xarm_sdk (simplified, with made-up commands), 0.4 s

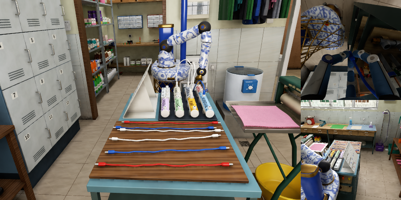R 257 206 703, 11 -27 -96, 92 -33 20, 13, tips 0 -13 147, 12 7 148, -14 8 147. Base. Camera 1825 9 1345, -92 -8 -37, -8 100 -4
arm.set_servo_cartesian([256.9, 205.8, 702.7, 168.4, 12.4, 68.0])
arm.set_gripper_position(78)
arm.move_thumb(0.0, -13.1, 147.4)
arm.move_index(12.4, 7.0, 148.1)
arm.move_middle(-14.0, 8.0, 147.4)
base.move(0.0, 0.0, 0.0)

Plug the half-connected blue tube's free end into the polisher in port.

arm.set_servo_cartesian([250.6, 205.8, 733.6, 169.2, 12.3, 68.7])
arm.set_gripper_position(77)
arm.move_thumb(0.0, 8.7, 133.3)
arm.move_index(-16.6, -8.7, 124.8)
arm.move_middle(14.7, -7.8, 125.7)
base.move(0.0, 0.1, 0.0)
